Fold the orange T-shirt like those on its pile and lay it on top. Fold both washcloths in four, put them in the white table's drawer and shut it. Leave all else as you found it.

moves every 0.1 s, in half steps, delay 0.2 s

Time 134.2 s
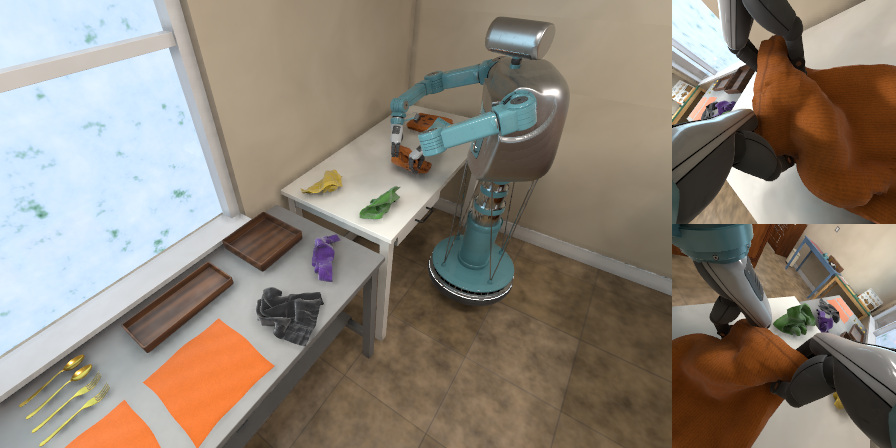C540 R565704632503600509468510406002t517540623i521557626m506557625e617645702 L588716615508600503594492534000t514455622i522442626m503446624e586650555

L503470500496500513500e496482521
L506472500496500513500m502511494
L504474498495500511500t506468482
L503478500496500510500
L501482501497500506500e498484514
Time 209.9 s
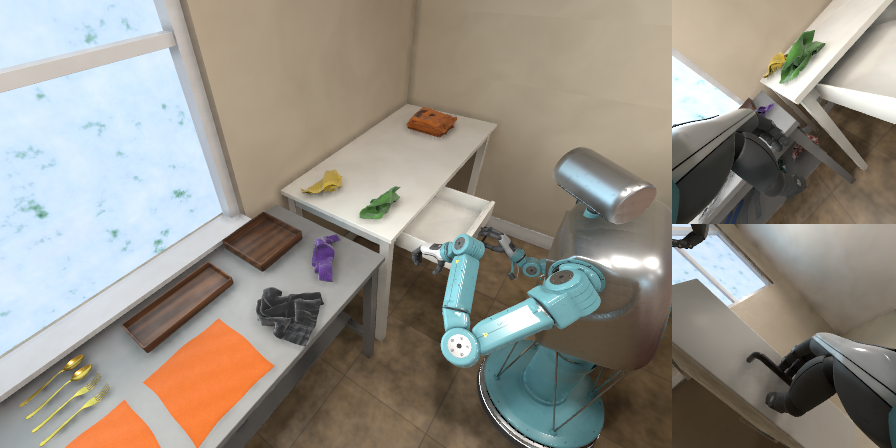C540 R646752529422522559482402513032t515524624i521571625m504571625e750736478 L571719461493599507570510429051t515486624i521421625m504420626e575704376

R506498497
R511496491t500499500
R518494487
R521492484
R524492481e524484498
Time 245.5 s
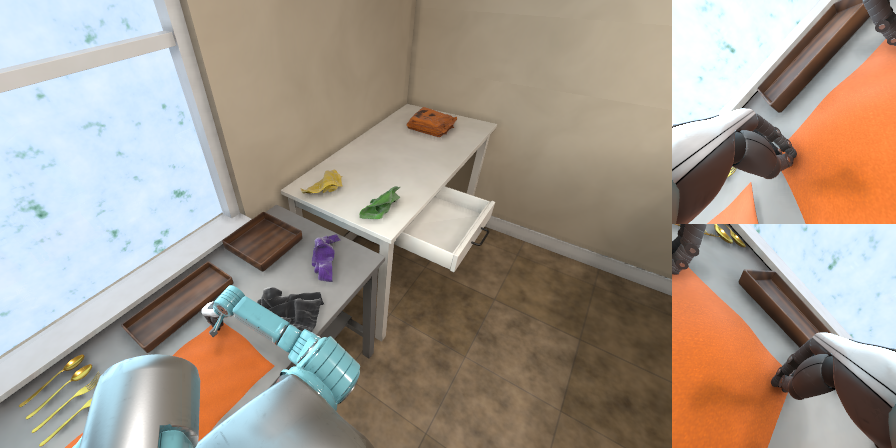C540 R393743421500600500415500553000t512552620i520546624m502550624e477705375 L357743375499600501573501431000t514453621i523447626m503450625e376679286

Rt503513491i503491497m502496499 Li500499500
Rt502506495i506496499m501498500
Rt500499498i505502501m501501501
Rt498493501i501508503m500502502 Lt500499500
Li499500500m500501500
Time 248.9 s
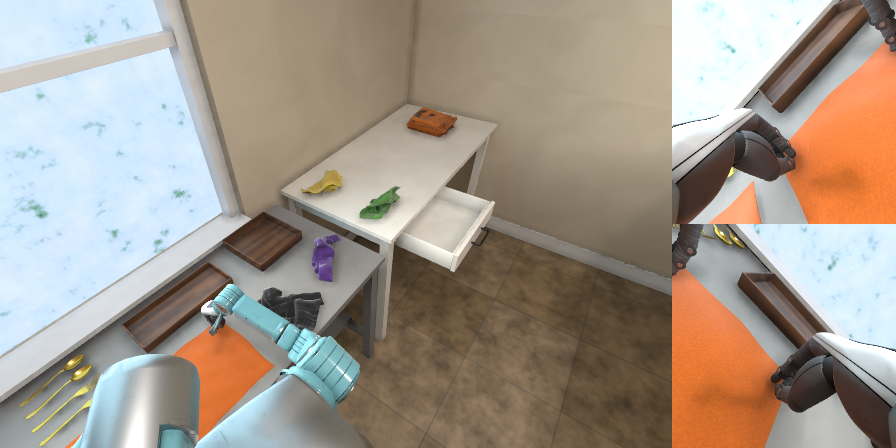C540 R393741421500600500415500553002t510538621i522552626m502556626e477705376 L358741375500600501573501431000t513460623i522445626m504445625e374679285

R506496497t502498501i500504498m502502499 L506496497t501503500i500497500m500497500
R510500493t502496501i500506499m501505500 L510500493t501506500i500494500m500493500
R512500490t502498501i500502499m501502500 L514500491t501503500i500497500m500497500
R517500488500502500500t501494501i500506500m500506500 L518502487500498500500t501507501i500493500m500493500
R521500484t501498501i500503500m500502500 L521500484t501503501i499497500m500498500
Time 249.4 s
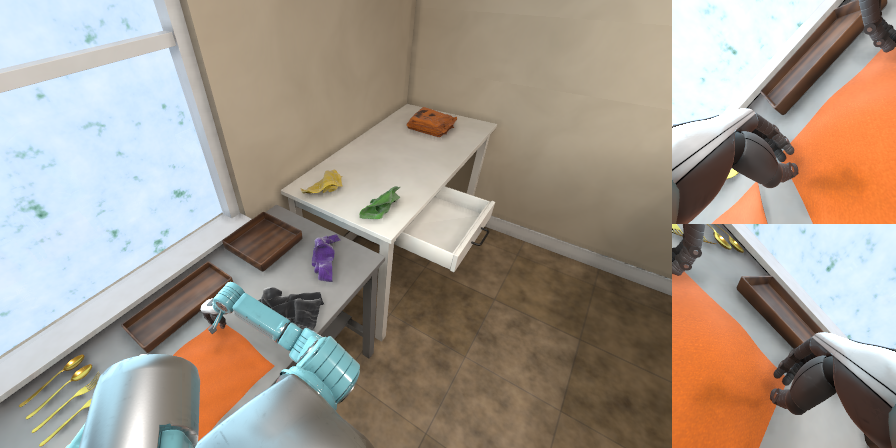C540 R394739420500600500415500553016t513531623i522562626m503562626e478705376 L359739374499600501573501431014t514468624i522439626m504439625e373677284

R524500481500502500500t501494500i500507499m500506499 L525500482499498499500t501507501i499493500m500493500
R526500481500502500500t501498500i500502500m501502500 L525500482t500502500i500498500m500498500
R526502481t501494500i499506500m501506500 L526500481t500506500i500494500m500494500
R528502480499502499500t501498500i499502500m500502500 L529500478500498500500t500501500i500499500m500499500
R529500478t500493501i500507500m500507500 L529500478t500506500i500494500m500494500
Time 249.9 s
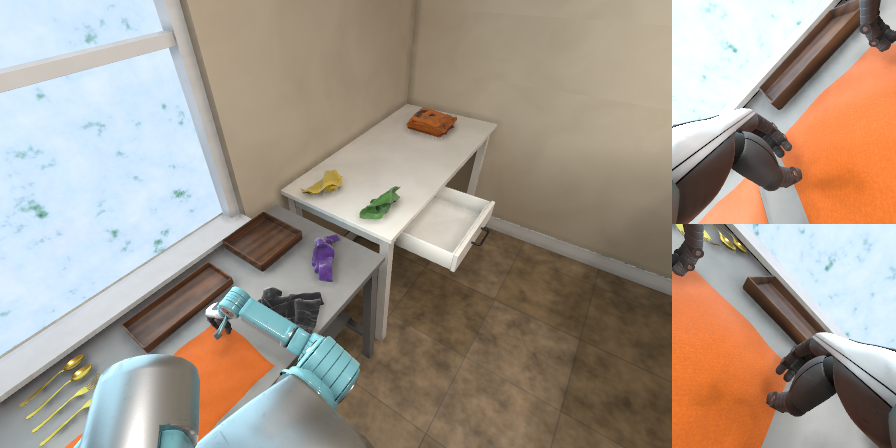C540 R399739416500600501416499555030t514524624i522569625m504569625e484708374 L365739370500600501574500432029t515475625i521431626m504431625e371679281

R529500478500502500500t500498500i500502500m500502500 L528500480500498500500t500502500i500499500m500499500e494502492
R528500480500502500500t500494500i500506500m500506500 L528500480497498500500t500507500i500494500m500494500
R526500481500502500500t500499500i500501500m500501500 L526500481t500501500i500499500m500499500
R524500481t500494500i500506500m500506500 L525502482499498499500t500506500i500494500m500494500
R522500482499502499500t500498500i500501500m500501500 L524500484t500501500i500499500m500499500
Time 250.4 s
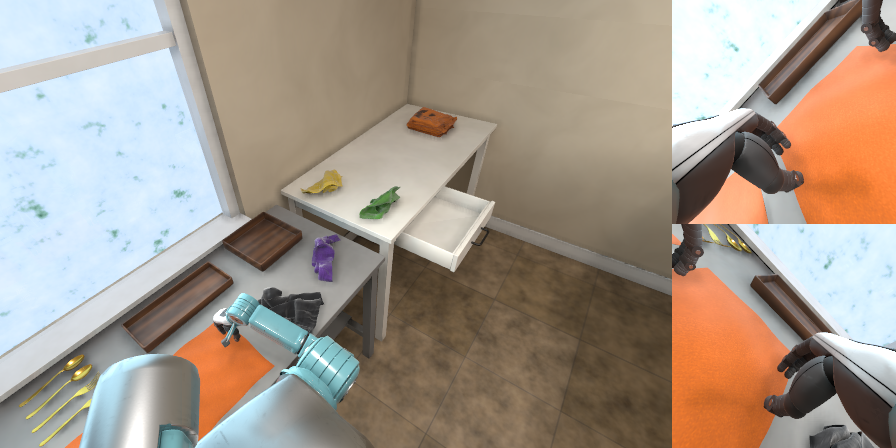C540 R407739410500600500417500556041t515519624i521575626m504575626e492710370 L372739364500600500575500434039t515481625i521426626m504426625e369681278

R519500485t500493500i500506500m500506500 L519500485t500506500i500494500m500494500
R514502488t500498500i500501500m500501500 L515500490t501501500i500499500m500499500
R508502491t500494500i500506500m500506500 L510500493t501506500i500494500m500494500
R506500494500502500500t500492500i500508500m500508500 L507500496500498500500t500510500i500491500m500491500
hold
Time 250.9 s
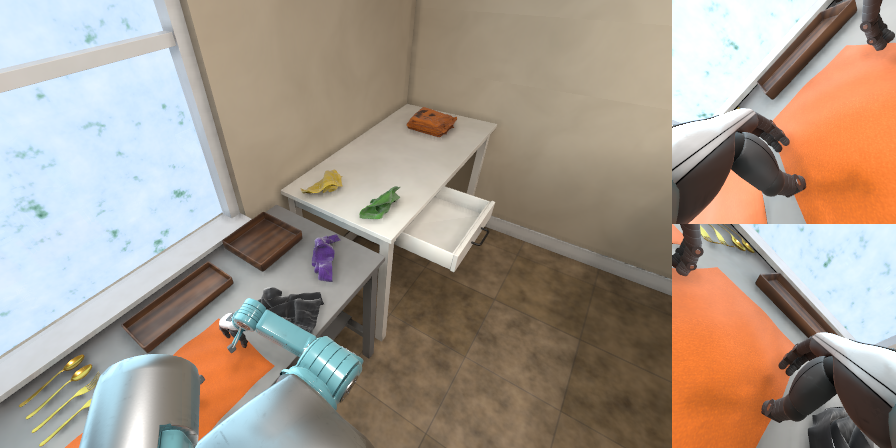C540 R413739406500600500418500557054t515512624i521581626m504581626e497712368 L378739360500600500575500434051t515486625i521420626m504420625e369683276

hold
hold
hold
R500504500 L500504500
R500508500 L500508500
R500512500 L499512501
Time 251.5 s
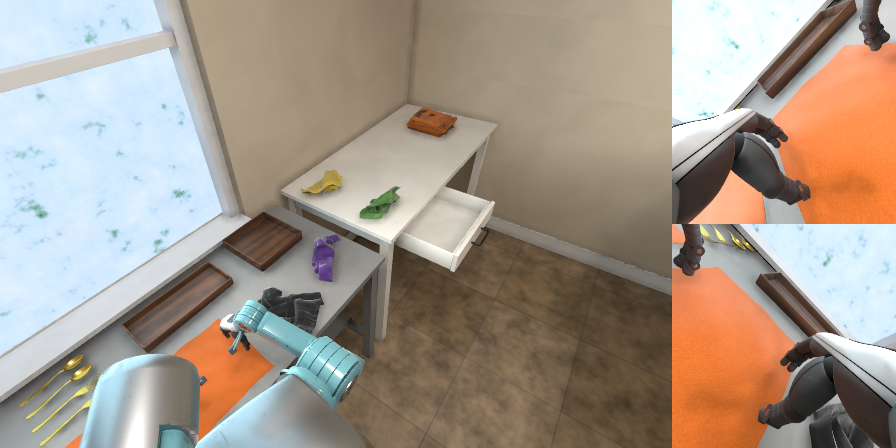C540 R413739405500600500418500558069t515505625i521589626m504589626e498712367 L379739359500600500576500435070t515496625i521411626m504411625e369683276

R500514500 L499514501
R500516500 L499516501
R499516501 L497516500
R499512501 L497512500
R500508500 L499508501
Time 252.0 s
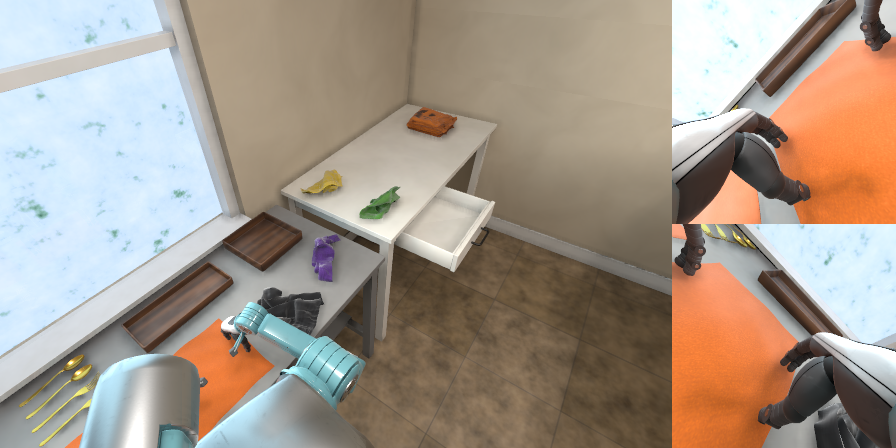C540 R413742405500600500418500558069t515505625i521589626m504589626e498712366 L378742360500600500576500435070t515496625i521411626m504411625e370685275

Rm500501500
L500506500
Rm500501500 Lm501498501
Rt501503500i500499500m500499500 Li500499500m501500500
Rt501510500i500494500m500496500 Lt501490500i500506500m501504500
Rt501517500i500490500m500494500 Lt501479499i500513500m500508500
Rt501518499i500489500m500493500 Lt502470497i499518499m500510499
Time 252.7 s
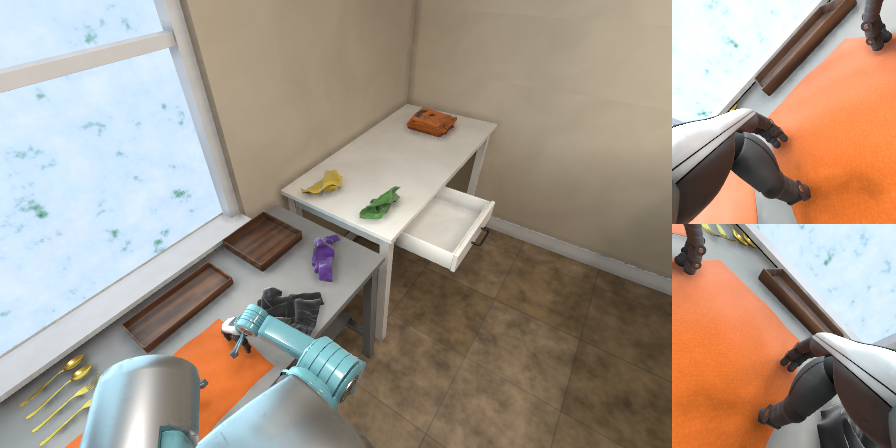C540 R413743405500600500418500558069t515505624i521589626m504589625e499712366 L378743360500600500576500435070t515496625i521411626m504412625e371685275

Rt501509500i500495500m500498500 Lt501479497i500513499m500505499
Rt500500499i500501500m500501500 Lt500497500i500503500m500499500
Rt500494500i500503500m500503500 Lt499518502i501492500m500497501
Rt500494500 Lt499517502i500492500m500499501
Rt500494500i500504500 Lt499518501i500487500m500495501
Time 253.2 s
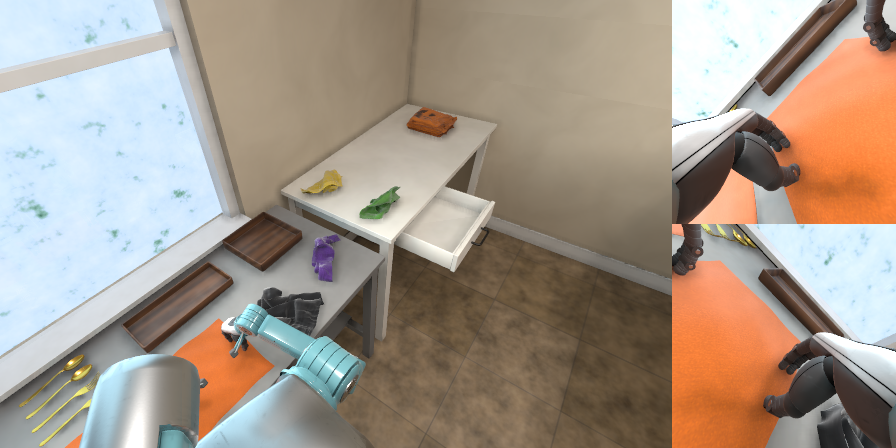C540 R413743405500600500418500558047t516519624i521580626m504583625e498712366 L378743360500600500576501435033t516471623i521425625m504420624e371685275

Rt500493500i500505500m500501500 Lt499516500i500493500
Rt500493500i500506500 Lt500515499i500497500m500495500
Rt500494500i500506500 Lt500510499i500501500m500495500
Ri500505500 Lt500501500m500495500
Ri500505500m500501501 Lt500496500
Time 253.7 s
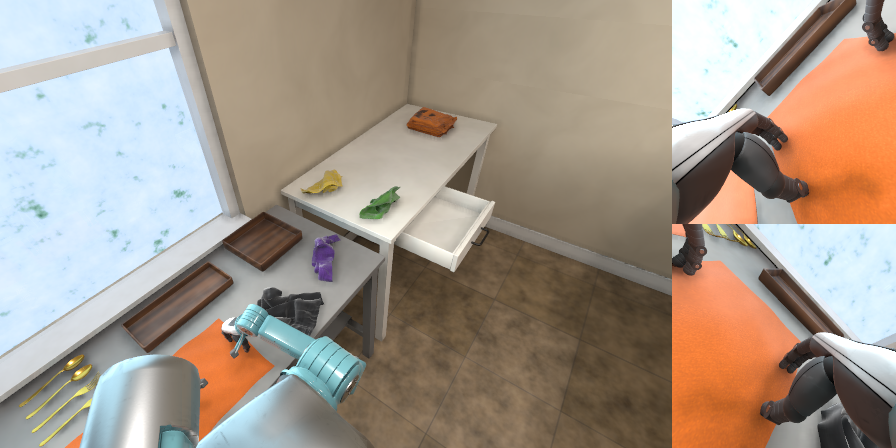C540 R413743405500600500418500558059t515510624i521583625m504586625e499712366 L378743360500600500576500435065t515495624i521413625m504417625e371685275

Lt500495501m500496501
Rt500500501 Li500502500m500499500
Rt500501500i500499500m500502501 Lt501490500i500507500m500504500
Ri500498500 Lt501483499i500511500m500507500
Lt501479498i500513499m500508499
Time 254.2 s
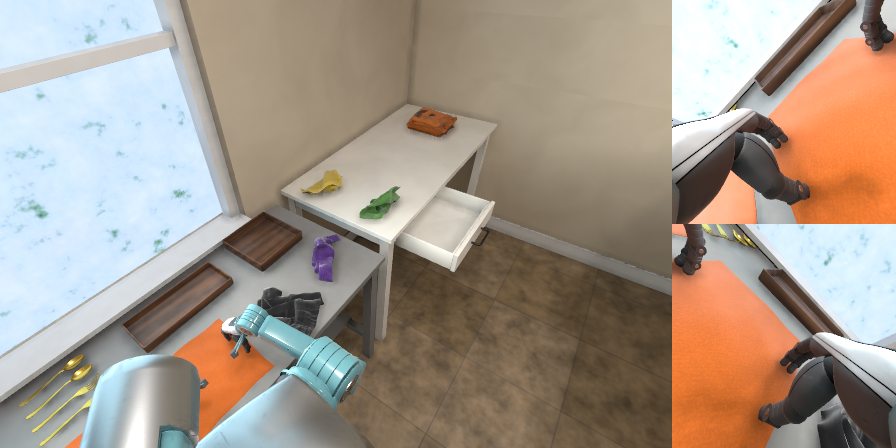C540 R413743405500600500418499558065t515506624i521588625m504585625e499712366 L378743360500600500576500435067t515495625i521413625m504413625e371685275

Rt500502500i500497500m500500501 Lt501486499i500508500m500504500
Rt500505500i500497500m500498500 Lt500497500i500502500m500500501
Rt500513500i500493500m500496500 Lt499509501i500495501m500497501
Rt500515499i500491500m500495499 Lt499514501i500492500m500496500
Rt500509500i500494500m500497500 Lt499514500i500491500m500496500
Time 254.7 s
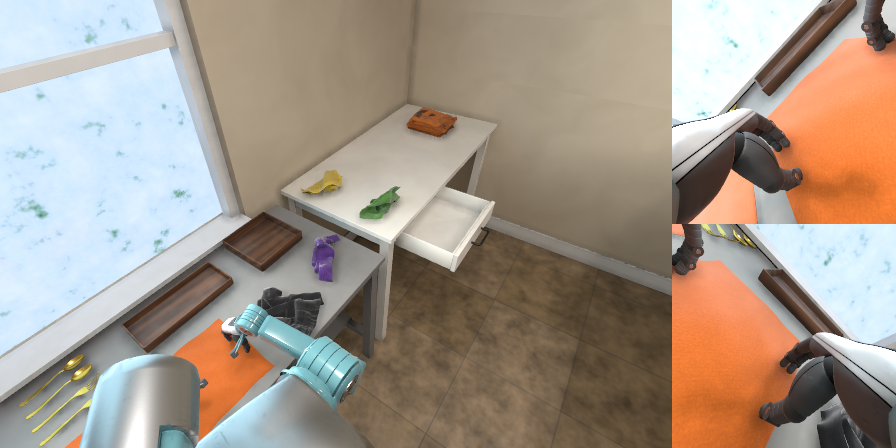C540 R413743405500600501418499558061t516509624i521585625m504585625e499712366 L378743360500600500576500435039t516476623i521424625m504420625e370685275

Rt500502500i500499500 Lt500512500i500492500m500497500
Rt500495500i500501500m500502500 Lt500510500i500495500
Rt500494500i500502500 Lt500504500i500495500
Rt500494500i500503500m500502500 Lt500499500
Rt500495500 Lt500495500i500500501m500500501
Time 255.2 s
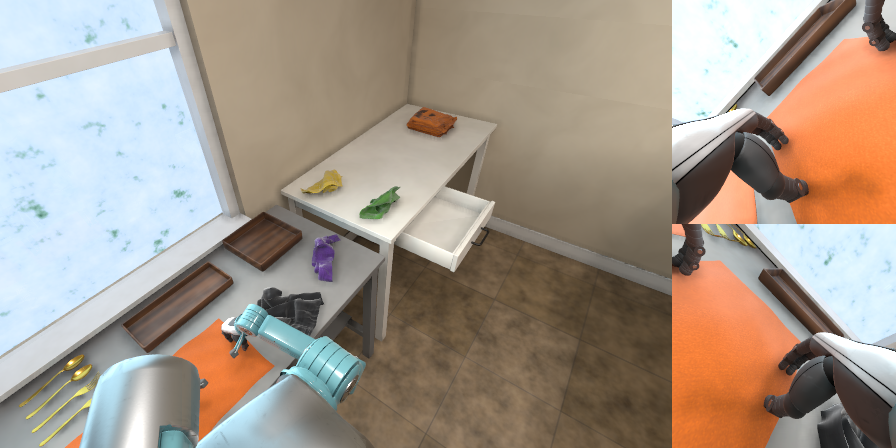C540 R413743405500600500418500558046t515519624i521579625m504581625e498712366 L378743360500600500576500435062t515493624i521416625m504416625e371685275

Lt500490500i500506500m500502500
Rt500497500 Lt501480499i500514499m500506500
Ri500503500 Lt502474497i500519498m500509499
Rt500498500 Lt501482497i500512498m500506499
Ri500504500 Lt500496499i500501500m500501500
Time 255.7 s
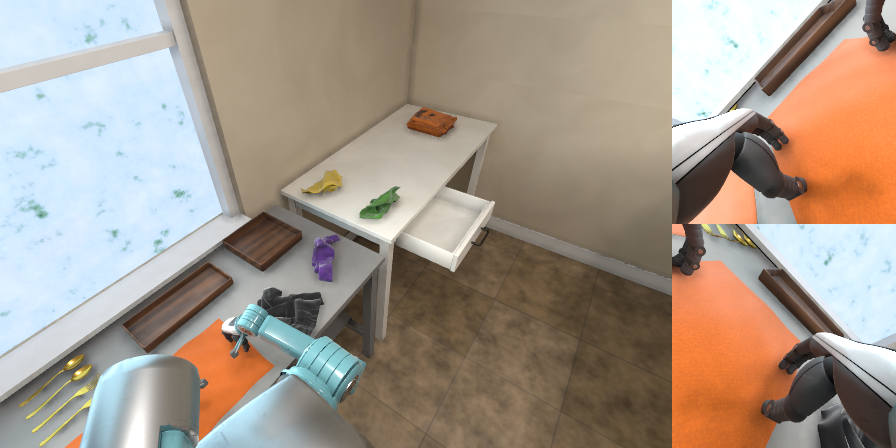C540 R413743405500600500418500558054t515513624i521580625m504583625e499712366 L378743360500600500576500435052t515486624i521419625m504418625e371685275

Rt500498501 Lt499514502i500492501m500499501
Rt500500501i500502501m500499501 Li500490502
Rm500498501 Lt499515502i500486502m500494502
Rt500501500i500499500m500500501 Lt499512501i500488501m500493501
Rt500507499i500495499m500498499 Lt500510500i500489500
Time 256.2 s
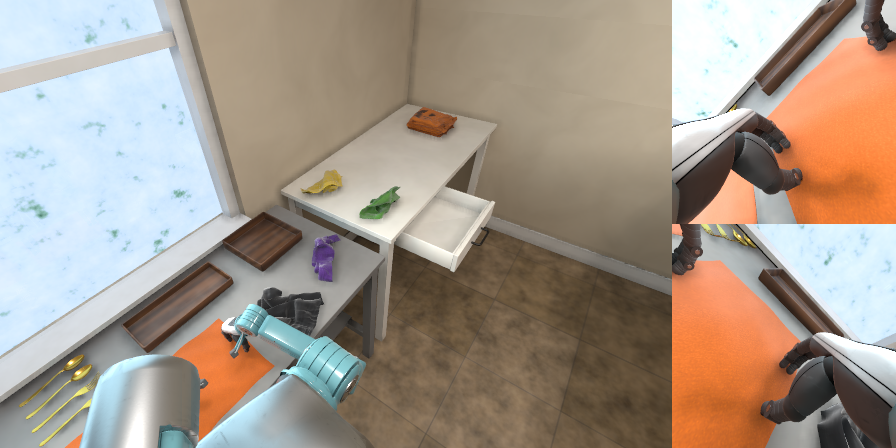C540 R413743405500600500418500558057t515512624i521583625m504583625e498712366 L378743360500600500576500435039t516478624i521425625m504423625e371685275

Rt501514498i500491499m500496499 Lt500504500i500493500m500495501
Rt501516498i500490499m500494499 Lm500496501
Rt500508499i500495500m500497500 Lt500497500i500497499m500498500
Lt501485499i500508500m500504500
Rt499494501i500501500m500501500 Lt502470495i500519499m500509499
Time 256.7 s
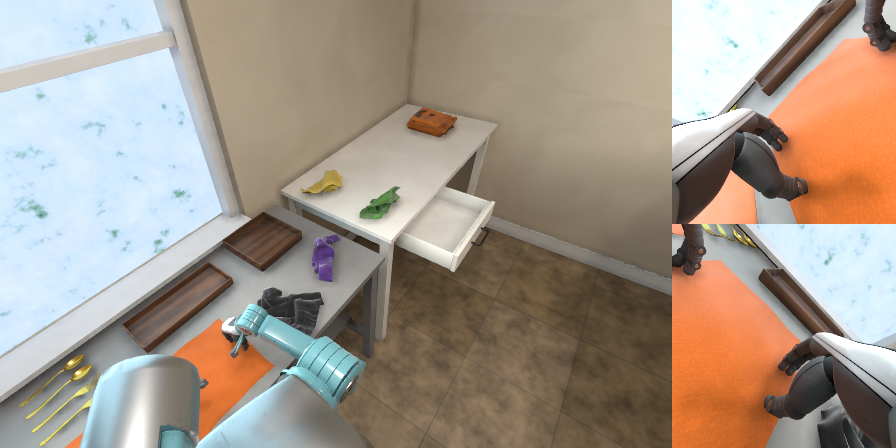C540 R413743405500600500418500558040t516523623i521577625m504579625e498712366 L378743360500600500576500435059t515490624i521412626m504419625e371685275

Rt499491501i500504500m500502500 Lt504458488i499527496m500514497
Rt500490501i500505500 Lt502472491i499524495
Rt500490501i500505501m500501501 Lt498523504i500492501m500493501
Rt500491501i500504501 Li501481503
Rt500493501i500503501 Lt498529506i501480503m500488503
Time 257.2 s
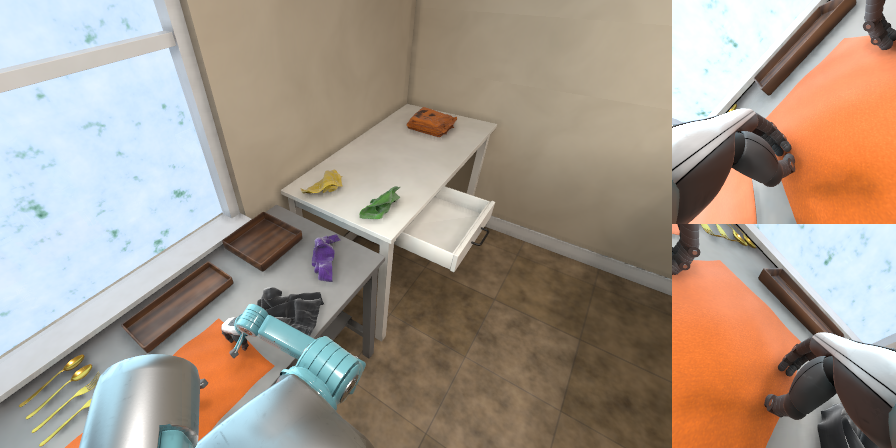C540 R413743405500600500418500558044t515520624i521577625m504579625e498712366 L378744360500600500576500435003t518452616i520437622m504431623e371685275

Ri500503500 Lt500513501i501486501m500494501
Lt500507501
R499502501500500500500 L499502501500500500500t500505500i501494500
Rt500499500i500500499m500501500 Li500497500
R500502500t500500499i500498500 L500502500t500503500i500503500
